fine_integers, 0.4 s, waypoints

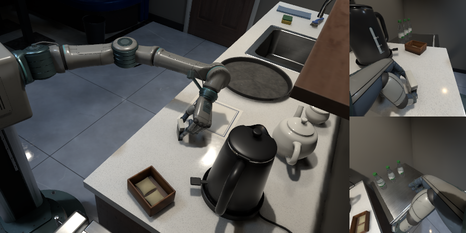R 498 -72 297, 33 58 -75, 70 -68 -21, 93, tips 15 -10 122, 21 103 119, 4 105 123, -13 105 119, -28 101 98. L 521 458 32, -34 -44 -83, -79 61 0, 19, tips 15 -18 122, 16 -72 123, 7 -32 76, -8 -29 70, -16 -30 60. Camera 925 -83 673, -48 58 -65, 71 70 11
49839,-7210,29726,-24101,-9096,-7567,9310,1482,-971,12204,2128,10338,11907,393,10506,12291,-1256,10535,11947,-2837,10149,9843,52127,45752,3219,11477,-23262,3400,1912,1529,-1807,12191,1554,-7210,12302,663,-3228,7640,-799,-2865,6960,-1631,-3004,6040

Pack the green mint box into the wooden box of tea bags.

49835,-7198,29729,-24098,-9100,-7564,9310,1481,-970,12204,2128,10337,11907,393,10506,12291,-1256,10535,11947,-2837,10148,9843,52885,44196,7007,12710,-23916,2468,394,1624,-3069,11961,1655,-6146,12169,669,-3171,7095,-799,-2765,6560,-1615,-3100,5768
